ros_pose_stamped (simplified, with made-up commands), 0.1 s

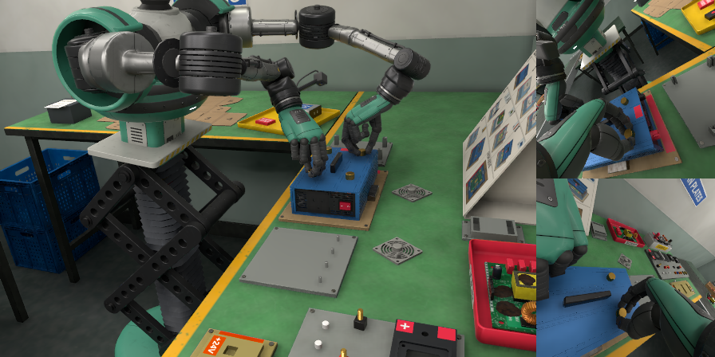R 403 -41 89, 1 0 -100, 73 -68 0, 12, tips 15 33 124, 24 59 125, 6 59 125, -10 43 56, -22 42 51. L 486 97 87, 0 -1 -100, 98 21 0, 10, tips 16 -34 124, 23 -60 125, 6 -58 125, -10 -42 56, -22 -41 51. Base. Camera 680 -938 492, -36 84 -41, 93 36 -8
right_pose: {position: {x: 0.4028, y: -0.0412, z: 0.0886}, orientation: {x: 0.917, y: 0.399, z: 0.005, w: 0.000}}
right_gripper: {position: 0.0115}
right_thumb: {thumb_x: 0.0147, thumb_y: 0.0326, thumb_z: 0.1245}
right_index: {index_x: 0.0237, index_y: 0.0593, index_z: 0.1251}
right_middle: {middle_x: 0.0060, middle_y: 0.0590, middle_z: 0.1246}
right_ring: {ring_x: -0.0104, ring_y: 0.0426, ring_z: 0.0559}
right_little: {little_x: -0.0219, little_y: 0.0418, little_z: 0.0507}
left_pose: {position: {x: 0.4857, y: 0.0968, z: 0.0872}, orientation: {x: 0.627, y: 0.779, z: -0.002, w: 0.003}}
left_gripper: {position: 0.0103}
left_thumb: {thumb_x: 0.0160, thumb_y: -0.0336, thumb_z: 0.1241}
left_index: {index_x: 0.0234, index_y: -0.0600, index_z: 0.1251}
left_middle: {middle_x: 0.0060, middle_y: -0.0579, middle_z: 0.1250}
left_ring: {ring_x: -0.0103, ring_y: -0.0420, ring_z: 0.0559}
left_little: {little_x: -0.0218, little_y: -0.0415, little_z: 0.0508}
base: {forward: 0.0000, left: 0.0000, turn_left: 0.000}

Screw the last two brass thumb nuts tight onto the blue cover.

right_pose: {position: {x: 0.4035, y: -0.0423, z: 0.0893}, orientation: {x: 0.969, y: 0.245, z: 0.000, w: 0.004}}
right_gripper: {position: 0.0000}
right_thumb: {thumb_x: 0.0161, thumb_y: 0.0441, thumb_z: 0.1209}
right_index: {index_x: 0.0228, index_y: 0.0538, index_z: 0.1234}
right_middle: {middle_x: 0.0059, middle_y: 0.0561, middle_z: 0.1234}
right_ring: {ring_x: -0.0106, ring_y: 0.0429, ring_z: 0.0556}
right_little: {little_x: -0.0214, little_y: 0.0414, little_z: 0.0510}
left_pose: {position: {x: 0.4859, y: 0.0974, z: 0.0878}, orientation: {x: 0.742, y: 0.670, z: 0.004, w: 0.000}}
left_gripper: {position: 0.0000}
left_thumb: {thumb_x: 0.0161, thumb_y: -0.0441, thumb_z: 0.1207}
left_index: {index_x: 0.0227, index_y: -0.0551, index_z: 0.1233}
left_middle: {middle_x: 0.0059, middle_y: -0.0525, middle_z: 0.1228}
left_ring: {ring_x: -0.0100, ring_y: -0.0419, ring_z: 0.0565}
left_little: {little_x: -0.0212, little_y: -0.0411, little_z: 0.0516}
base: {forward: -0.0001, left: -0.0001, turn_left: 0.000}
